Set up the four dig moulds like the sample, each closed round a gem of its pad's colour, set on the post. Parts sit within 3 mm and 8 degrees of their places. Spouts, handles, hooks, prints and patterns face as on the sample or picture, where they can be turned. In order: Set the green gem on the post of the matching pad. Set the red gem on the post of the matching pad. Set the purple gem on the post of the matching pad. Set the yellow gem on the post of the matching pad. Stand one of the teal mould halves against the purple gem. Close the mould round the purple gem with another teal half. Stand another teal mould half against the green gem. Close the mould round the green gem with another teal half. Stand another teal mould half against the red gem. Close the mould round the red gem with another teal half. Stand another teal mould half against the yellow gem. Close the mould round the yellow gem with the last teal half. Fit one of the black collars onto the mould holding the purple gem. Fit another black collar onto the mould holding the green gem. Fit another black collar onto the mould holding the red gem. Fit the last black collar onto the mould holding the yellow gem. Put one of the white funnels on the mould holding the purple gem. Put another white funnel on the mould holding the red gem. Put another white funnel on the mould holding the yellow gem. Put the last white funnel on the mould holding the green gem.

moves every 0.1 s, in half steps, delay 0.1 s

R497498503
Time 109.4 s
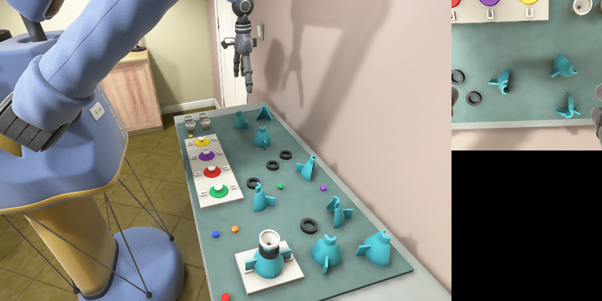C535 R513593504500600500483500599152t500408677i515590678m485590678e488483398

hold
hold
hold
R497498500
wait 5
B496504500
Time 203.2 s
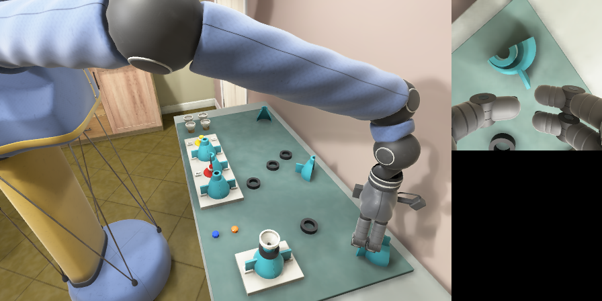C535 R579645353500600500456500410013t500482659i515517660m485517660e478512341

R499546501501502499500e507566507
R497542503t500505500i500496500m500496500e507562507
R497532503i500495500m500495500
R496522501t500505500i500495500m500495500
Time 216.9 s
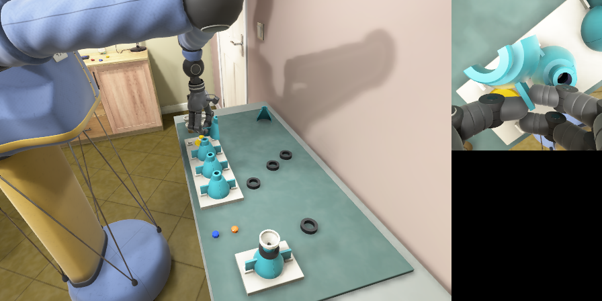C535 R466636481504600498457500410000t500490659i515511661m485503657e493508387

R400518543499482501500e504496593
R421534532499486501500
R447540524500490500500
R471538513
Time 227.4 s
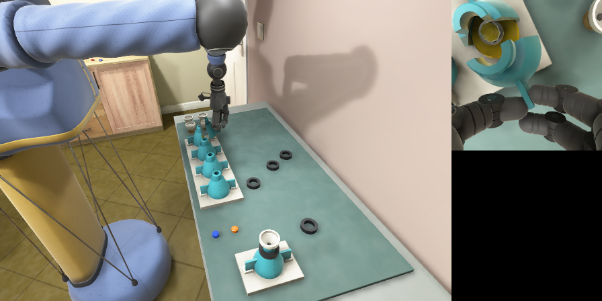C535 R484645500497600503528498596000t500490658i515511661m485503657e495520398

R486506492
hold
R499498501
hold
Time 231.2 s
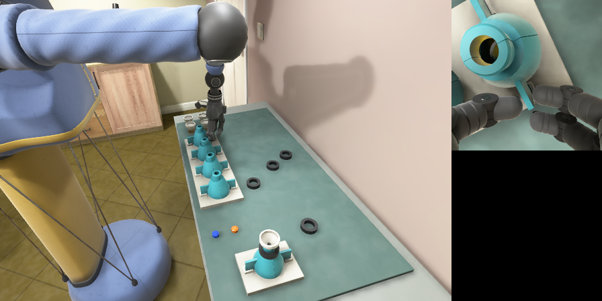C535 R478653497491600501527502596008t500484659i515515660m485514660e495526398

R500466500t500484501i500516500m500517501
R514446494500496500500t500480502i500520502m500520503
R534436488501492499500m500515502e497428483
R566448475500486497500e494414486
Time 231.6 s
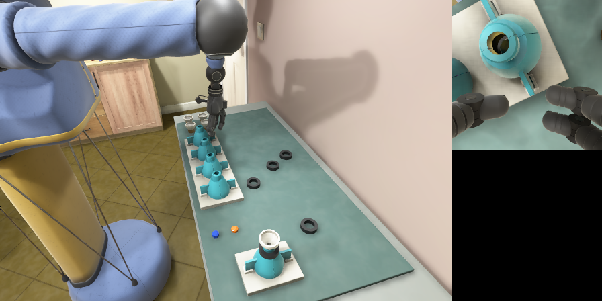C535 R480645496491600501525501597042t500467661i515531662m485531662e495522396

R593470464500480497500e494440475
R605490457500476497500e495476465
R612492456501476496500e495484468
R611498454501476496500e495486476
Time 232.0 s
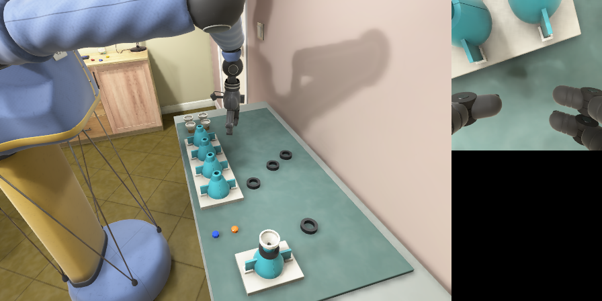C535 R500640488493600500510500599051t500462661i515536662m485536662e494509391

R611496457501476496500e497496483
R611496457501476493500e498508482
R608496457501476493500e498504487
R610496456500474494500
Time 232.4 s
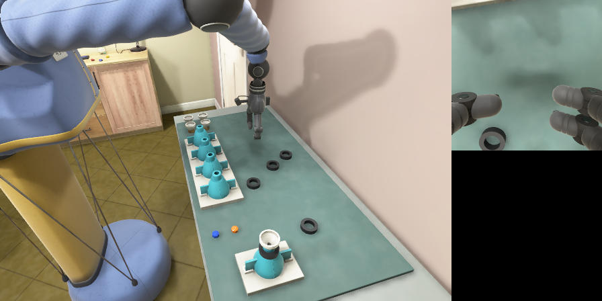C535 R525640478496600501492499600051t500462661i515536662m485536662e493507387

R610498459500476494500
R601512461500478494500
R586526466500480494500
R555544478499486496500e506528523
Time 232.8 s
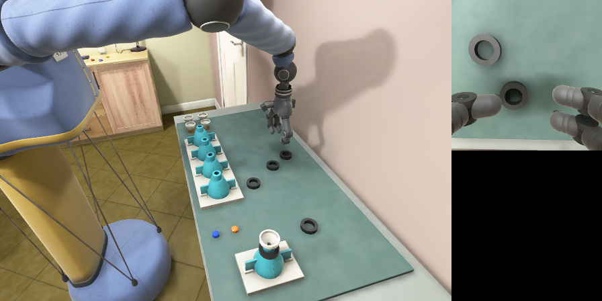C535 R547642469498600500475499597051t500462661i515536662m485536662e493508387

R527554490499494496500e506532523
R507546498e504534513
R499530501e503528506
R497512500
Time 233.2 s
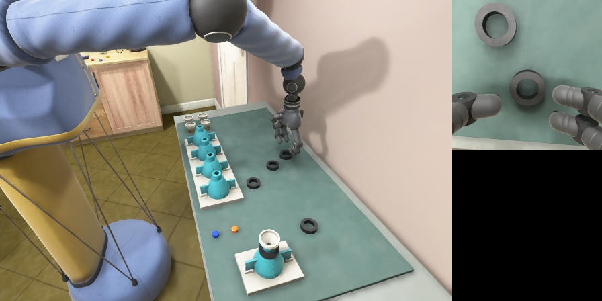C535 R554652466499600500471500596051t500462661i515536662m485536662e494513391

hold
R497498503
hold
hold
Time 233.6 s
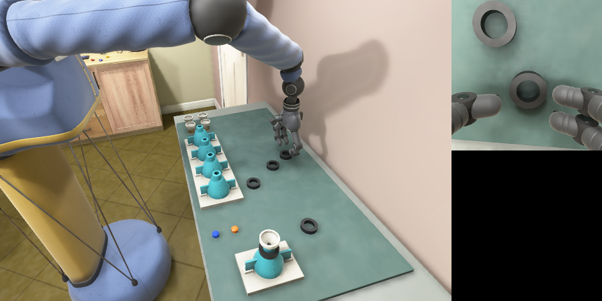C535 R553654466500600500471500596051t500462661i515536662m485536662e494514391

hold
R496508501
R496522501
R494534500
R496540501t500505498i500496498m500496498
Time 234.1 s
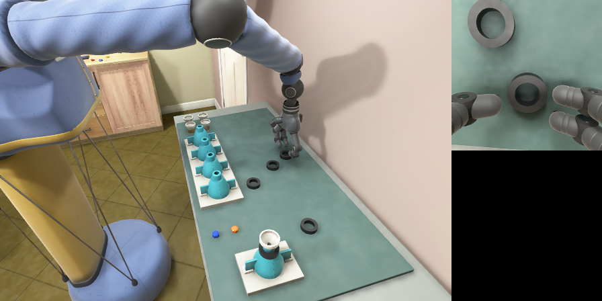C535 R553657466500600500471500596051t500462661i515536662m485536662e494516391

R496532501t500512498i500488498m500488498
R497520500t500503498i500499500m500499500
R497508500t500502498i500499500m500499500
Rt500504497i500497499m500499499
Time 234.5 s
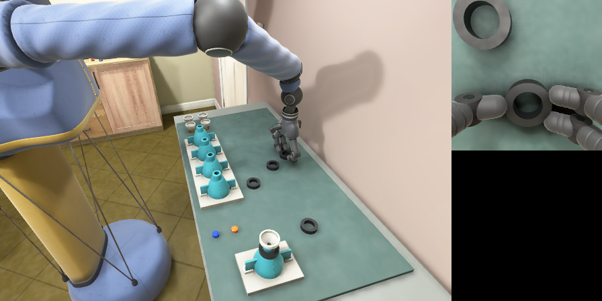C535 R553663466500600500471500596042t500468659i515533661m485531661e495521392

Rt500505498i500495499m500497499
Rt500509497i500490496m500492496
Rm500493497
Rt500508498
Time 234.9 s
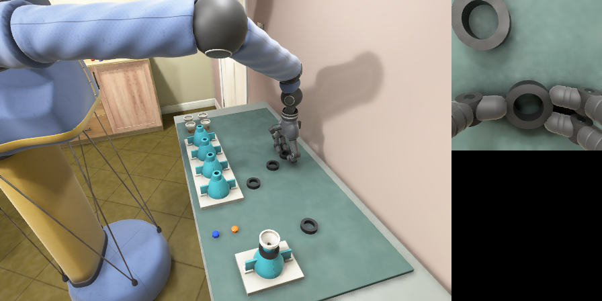C535 R553663467500600500471500596039t500469658i515532660m485529660e495521392

R497496500
R497482500
R499464501t500507498i500493498m500495498
R499438501t500505499m500496499e498464493
R496420501e496448490
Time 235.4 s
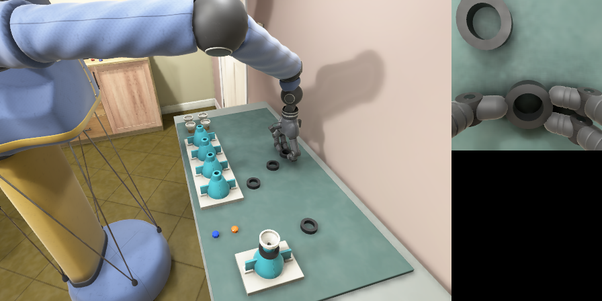C535 R553660466500600500471500596039t500469658i515531660m485529660e494519391

R490406502t500506498
R479408502
R459414502500500500500t500507498
R436426503t500508497i500492497m500495498
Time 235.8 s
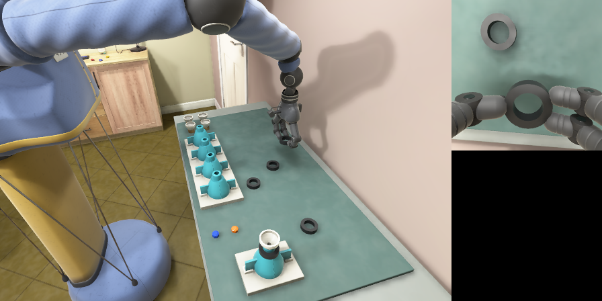C535 R551643466500600500471500596039t500469658i515531660m485529660e493507387

R411444503t500509497m500494498e488462463
R394462503e488472463
R380482503t500508497i500491497e489486465
R376494502e492500468
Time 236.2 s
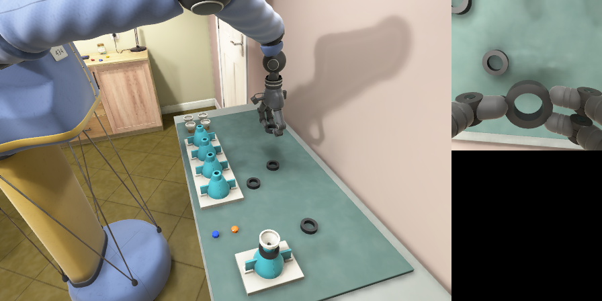C535 R534630467501600501471500596039t500469658i515531660m485529660e490498378

R374498504e494502472
R376500502e495506479
R374500504499500504500e497506486
R374500504e498506490
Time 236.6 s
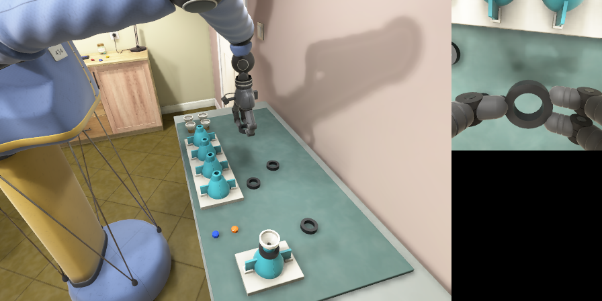C535 R508630467501600500471500596039t500469658i515531660m485529660e488497371

R378502502e500506494
R387504502e501508499
R404506504e504514504
R424508504t500507498i500492498m500495498e504514507
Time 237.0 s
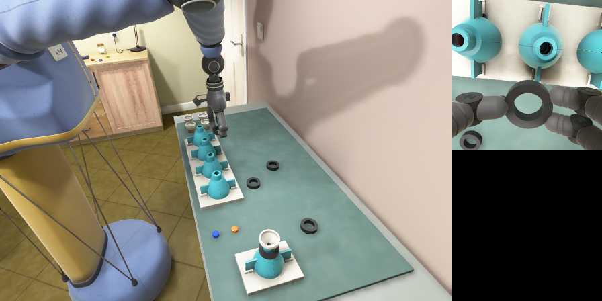C535 R483630467501600500471500596039t500469658i515531660m485529660e488497371

R448510502e503510506
R468512502t500505498i500493498m500496498e503514503
hold
hold
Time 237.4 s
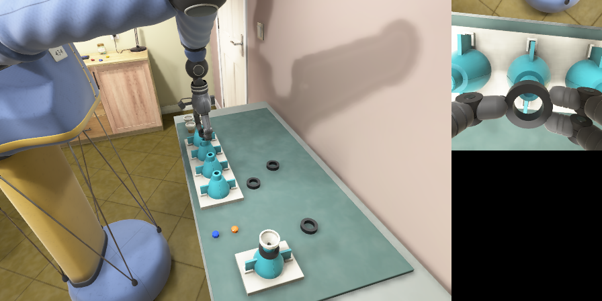C535 R471632467500600500471500596039t500469658i515531660m485529660e489499373

Rm500497499
hold
R496500501
R497508503
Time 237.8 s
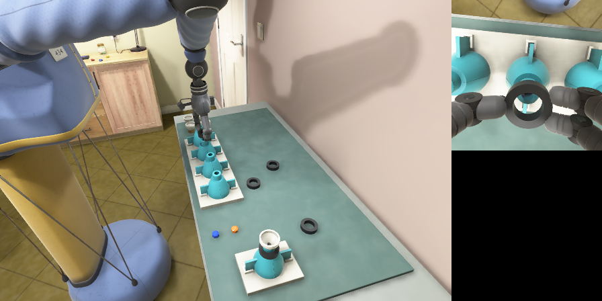C535 R471633467500600500471500596039t500469658i515531660m485529660e489499373

R497516503497500500500
R497520503
R497520503
R497518500499500499500
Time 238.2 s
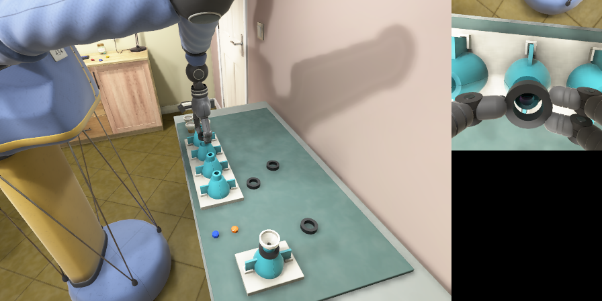C535 R471636468499600499471501596039t500469658i515531660m485529660e490502375

R497516500
R497516500
R499518501
R499516501t500507498m500496498
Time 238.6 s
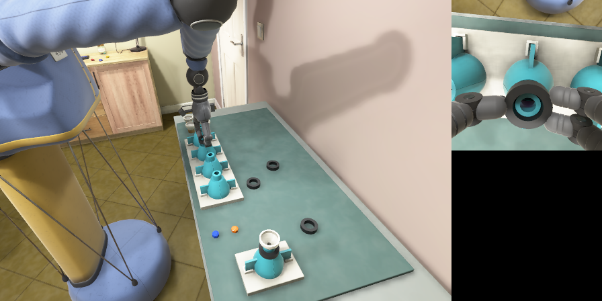C535 R471640467500600498471501596039t500469658i515531660m485529660e490505376

R499514501i500492497m500495498
Rt500506499i500493498m500497499
R497502503m500496499
Rm500497499
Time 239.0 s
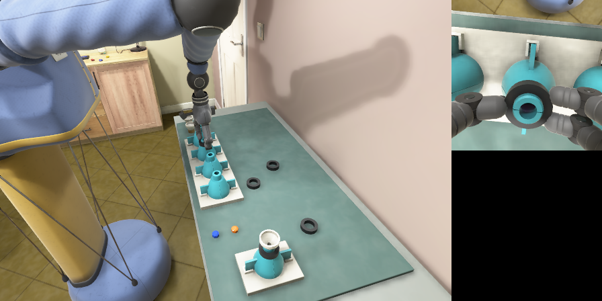C535 R471643467500600498471501596039t500469658i515531660m485529660e491507376

hold
Rt500504498i500495498
Rt500501500i500498500m500499500
Rt500499500i500501500m500501500
Rt500498500i500502500m500502500
Rt500497500i500503501m500504500
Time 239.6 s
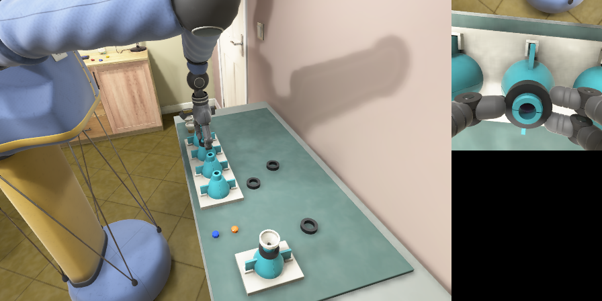C535 R471643468500600498471501596041t500467659i515532660m485530660e491507376

Rt500497500i500503502
hold
Ri500500499m500502501
R499496501
R497488503i500500499
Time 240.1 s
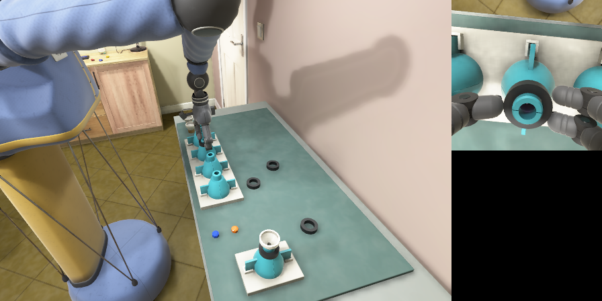C535 R471643468500600498471501596048t500464659i515535662m485533660e491507376

R497478503501500499500m500501500e496484493
R496474504
R494476503503500500500
R496484501
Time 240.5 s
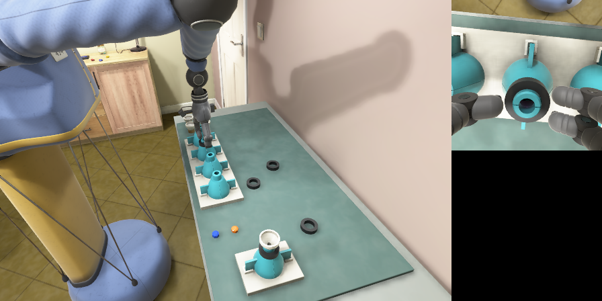C535 R471640468500600499471501596048t500464659i515535661m485535661e490504376

R499490501t500503500i500496500m500496499
R499496501t500506501i500494500m500494500
R499500501t500504499i500496499m500497499
R497504500t500504500i500497500m500497500
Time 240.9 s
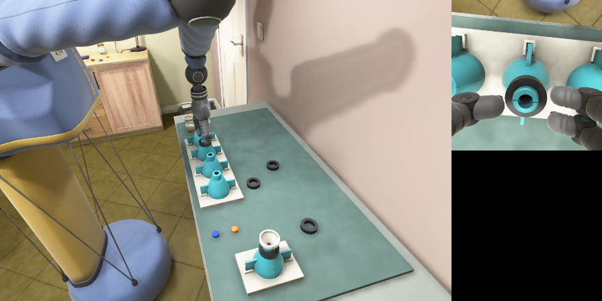C535 R471638468500600500471500596043t500467659i515532661m485532660e490503374

R496508501t500505500i500495500m500495500
R496512501t500504500i500495500m500495500
R499514501t500500499i500499499m500499499
R499514501t500507496i500493497m500493497
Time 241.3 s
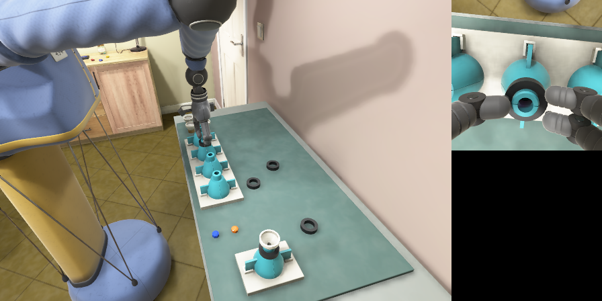C535 R470640468500600500471500596032t500472659i515527660m485527660e490505375

R499520501t500513494i500490496m500490496
R499522501t500514494i500489496m500489496
R499522501t500510497i500493499m500494499
Rt500509499i500494500m500495500
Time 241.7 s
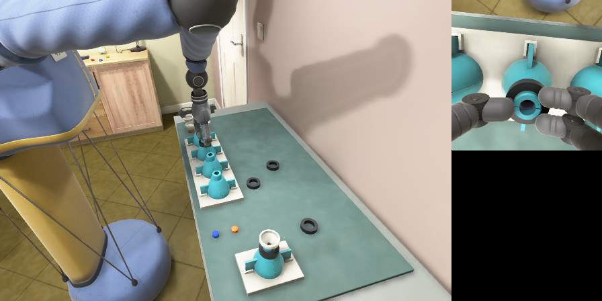C535 R471641468500600500471500596022t500476655i515521656m485520656e490506375

R497520503t500507500i500496501m500497501
Rt500504501i500497502m500498502
Rt500502501i500499502m500500502
R497518503t500501502i500500502m500501502
R499506501t500501501i500500501m500500501
R499494501t500500501i500501500m500501500e499492501
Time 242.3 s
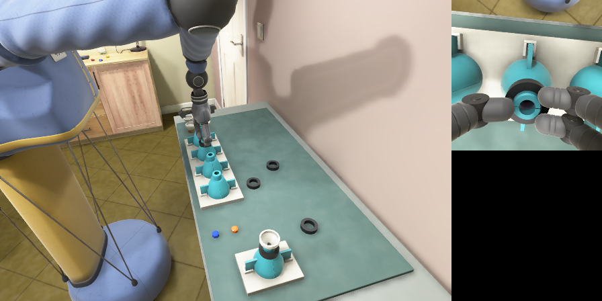C535 R471641468500600500471500596021t500476655i515520656m485520656e490507374

R497488503t500498500i500502500m500502500
R497484503t500496500i500504500m500504500
R496486501t500495500i500505500m500505500
Rt500493502i500508502m500508502
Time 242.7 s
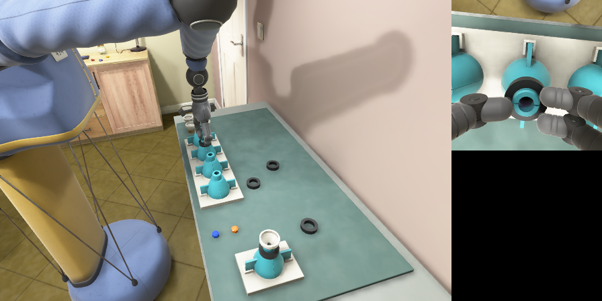C535 R471639468500600500471500596026t500474655i515523656m485522657e490504375

Rt500494502i500507502m500508502
Rt500495503i500506503m500507503
hold
R499490501t500495503i500506503m500506503
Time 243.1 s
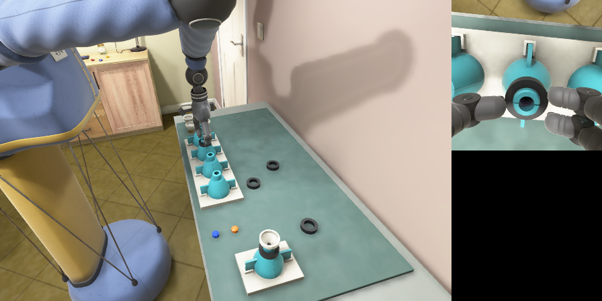C535 R471639468500600500471500596042t500467658i515531659m485531659e490504375

R500476500i500505503
R510466490500498500500m500503502
R529460470500494500500t500499501
R553464451500490500500
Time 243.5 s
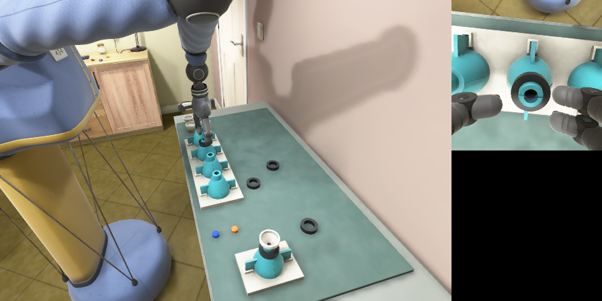C535 R472634466500600500470500595051t500463660i515536662m485536662e489501372

R571474435500488500500e470478421
R579486426500488500500e469486423
R585492424499486499500e470494427
R585496424499486499500e472500431
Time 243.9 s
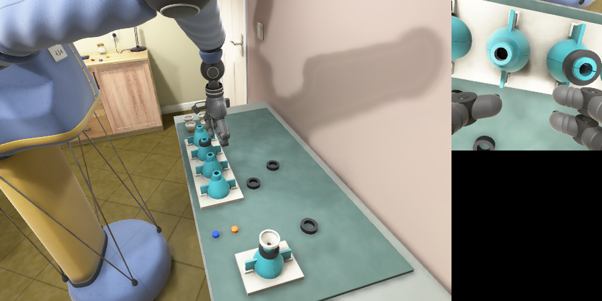C535 R488630452500600501461499592051t500463661i515536662m485536662e483497357

R584500422499486499500e474504441
R581510425499486499500e478510451
R575526431499486499500e484518459
R563544441499490499500e492528473
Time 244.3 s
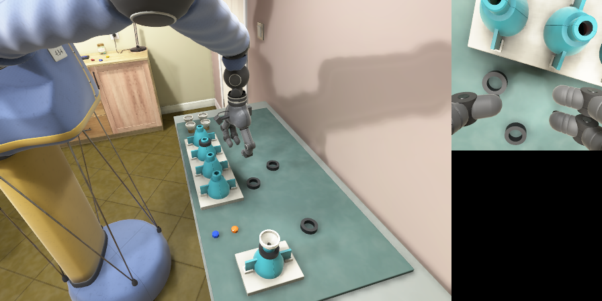C535 R506632435500600500452500587051t500463661i515536662m485536662e478497344

R549562455500492497500e500538486
R533570471500494497500e504542493
R517570486e509544503
R504558496
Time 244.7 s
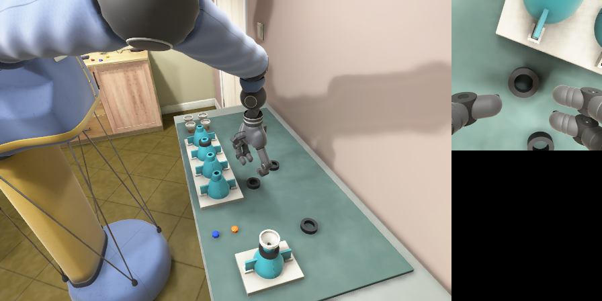C535 R516645426499600500447499585051t500462661i515536662m485536662e477503341

R497540500
R497520503
hold
hold
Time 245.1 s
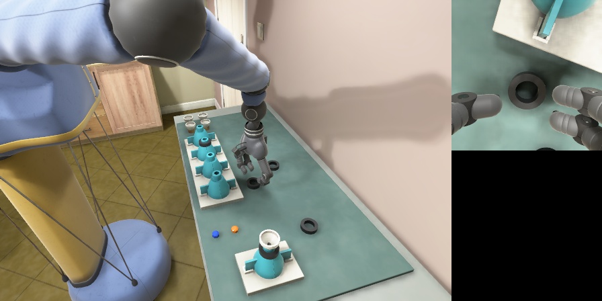C535 R516653426500600500447500585051t500463661i515536662m485536662e479509342

hold
hold
R499510501e500528494
R497524500e498550487
R497536500e501552493
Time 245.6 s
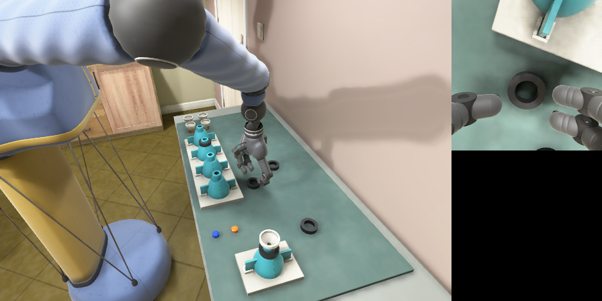C535 R516654426500600500447500585051t500462661i515536662m485536662e479511342

R499538501500500500500t500505498i500496498m500496498e504536504
R497532503t500512498i500488498m500488498
R496520501t500502499i500499500m500499500
R497506500t500502497i500499498m500499498
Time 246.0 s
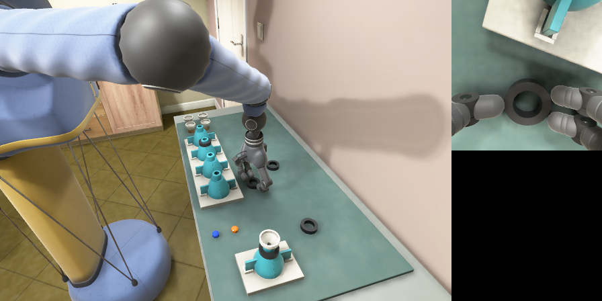C535 R516662426500600500447500585042t500467660i515532661m485532661e479519342

R497504500t500505496i500497497m500497497
Rt500507497i500496498m500496498
Rt500509498i500493498m500493498
hold
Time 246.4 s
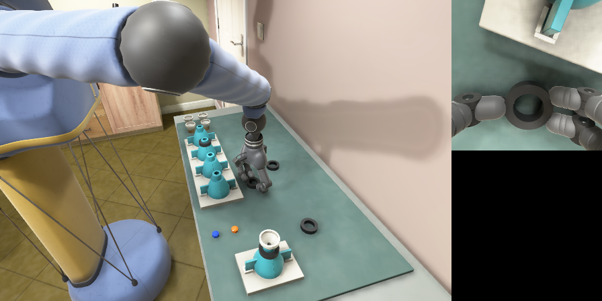C535 R516663426500600500447500585040t500468657i515531659m485531659e479519342

hold
R497482500
R497462500
R499436501
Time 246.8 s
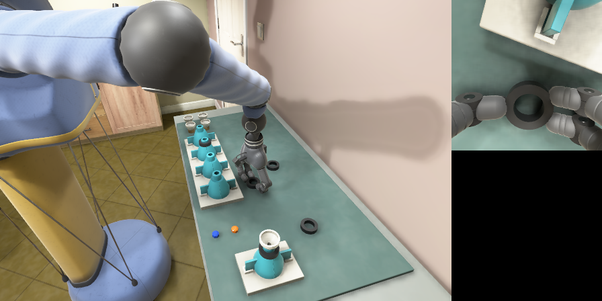C535 R516662426500600500447500585039t500469658i515531659m485531659e479519341

R496418501e490454487
R489406500
R480404498
R457412487
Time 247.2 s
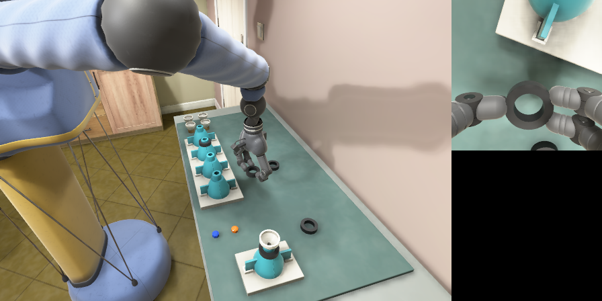C535 R516647425501600500447500585039t500469658i515531659m485531659e476510338

R432426476e464460451
R410452469
R400478465
R407498466
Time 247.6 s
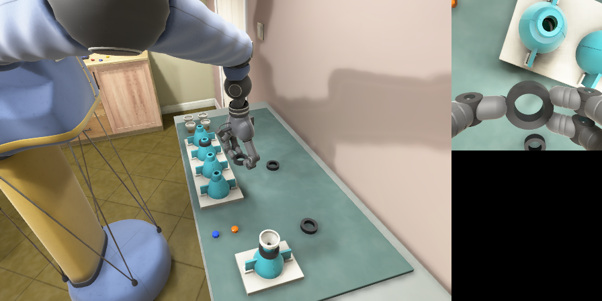C535 R503632421501600500447500585039t500469658i515531659m485531659e469502328

R425504474e472508462
R449506484
R469508492
R483506497
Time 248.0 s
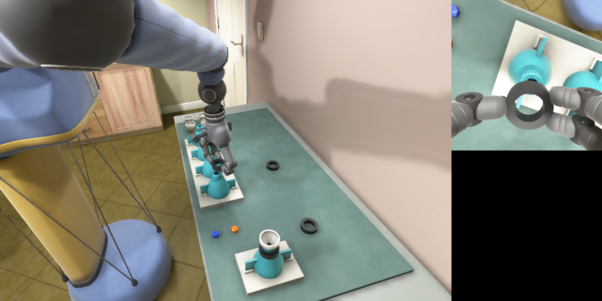C535 R487632415501600500447500585039t500469658i515531659m485531659e463503320

R493500499500500503500
hold
hold
R497510503497500500500
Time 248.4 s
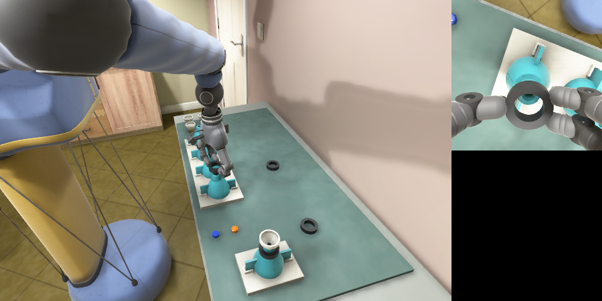C535 R485633414499600500447499585039t500469658i515531659m485531659e462504319

R497522503
R497526503
R497522500
R496520501
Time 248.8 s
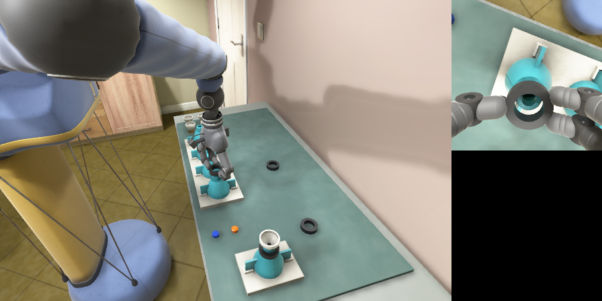C535 R485637414499600499447500585039t500469658i515531659m485531659e464506320

R497518503
R497520503
R499518501
R499510501e503504506
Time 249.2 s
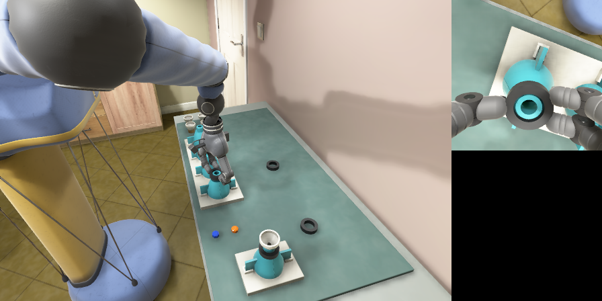C535 R485641414499600499447500585039t500469658i515531659m485531659e465509321

hold
hold
hold
Rt500504499i500497499m500496499
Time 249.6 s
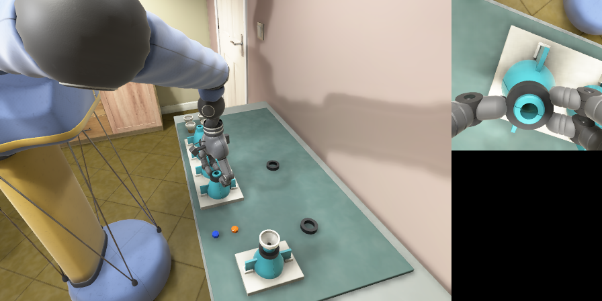C535 R485643414499600499447500585039t500469658i515531659m485531659e465508322

Rt500500499i500499500m500499500
Rt500498500i500501500m500501500
Rt500497500i500503501m500503501
hold
Ri500503501m500502501
Rt500498501i500501500m500501500
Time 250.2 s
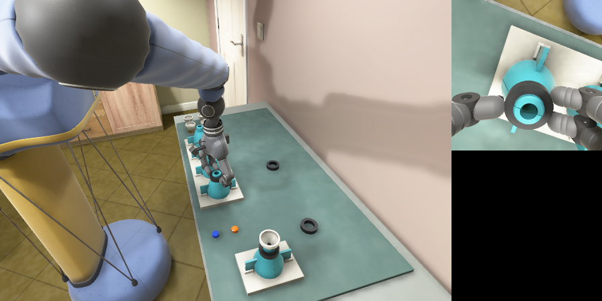C535 R485643414499600499447500585045t500466658i515534660m485534660e465509322

hold
R497492503
R496482504
R496476504
R496474504501500499500
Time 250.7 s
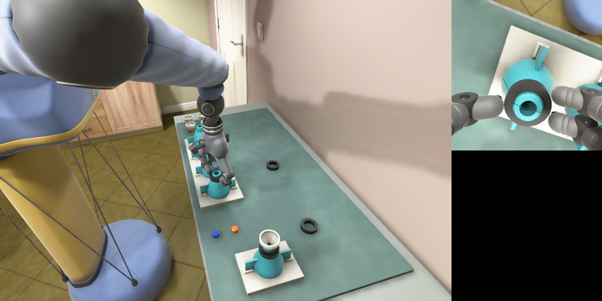C535 R485641415499600499447500585048t500464659i515534660m485534660e465508321

R496478504
R497486503
R500492503t500508500i500492500m500492500
R500498503t500501500i500499500m500499500
